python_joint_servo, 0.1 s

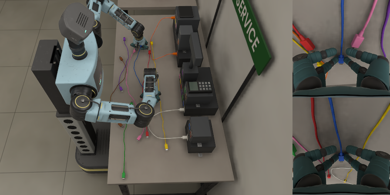R joints 73 6 -101 89 70 -92 77, 389 4 11, 4 -25 -97, 99 17 0, 17, tips 19 -17 109, 19 17 109, -19 14 129, -19 -14 130. L joints 84 97 -115 121 58 -68 20, 328 465 13, 7 25 -97, -97 26 0, 17, tips 19 17 109, 19 -16 109, -19 -14 130, -19 13 129. Torso joints 742. Base. Camera 333 -745 1270, 2 53 -85, 100 -2 1
right.servo_j([1.281, 0.100, -1.755, 1.552, 1.219, -1.610, 1.344])
right.gripper.move(0.017)
right.move_thumb(0.019, -0.017, 0.109)
right.move_index(0.019, 0.017, 0.109)
right.move_middle(-0.019, 0.014, 0.129)
right.move_ring(-0.019, -0.014, 0.130)
left.servo_j([1.463, 1.690, -2.002, 2.118, 1.004, -1.187, 0.343])
left.gripper.move(0.017)
left.move_thumb(0.019, 0.017, 0.109)
left.move_index(0.019, -0.016, 0.109)
left.move_middle(-0.019, -0.014, 0.130)
left.move_ring(-0.019, 0.013, 0.129)
torso.move(0.742)
base.move(0.000, 0.000, 0.000)

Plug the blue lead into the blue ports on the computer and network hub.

right.servo_j([1.321, 0.115, -1.744, 1.592, 1.254, -1.629, 1.342])
right.gripper.move(0.018)
right.move_middle(-0.019, 0.000, 0.124)
right.move_ring(-0.019, 0.000, 0.124)
left.servo_j([1.498, 1.732, -1.942, 2.183, 1.046, -1.274, 0.297])
left.move_middle(-0.019, 0.000, 0.124)
left.move_ring(-0.019, 0.000, 0.123)
torso.move(0.741)
